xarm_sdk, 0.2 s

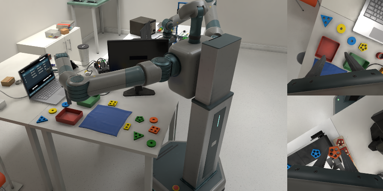R 472 -237 157, 1 -1 -100, 13 99 -1, 53. L 508 570 119, 0 0 -100, 88 -48 0, 80. Base. Camera -741 1093 970, 62 -56 -54, -67 -74 0
right.set_servo_cartesian([472.1, -237.0, 156.8, -179.7, 0.4, 172.4])
right.set_gripper_position(350)
left.set_servo_cartesian([507.6, 570.1, 119.3, 179.8, -0.1, 61.3])
left.set_gripper_position(529)
base.move(0.0, 0.0, 0.0)

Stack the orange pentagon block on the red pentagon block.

right.set_servo_cartesian([450.6, -193.0, 141.2, -180.1, 0.2, 165.9])
right.set_gripper_position(283)
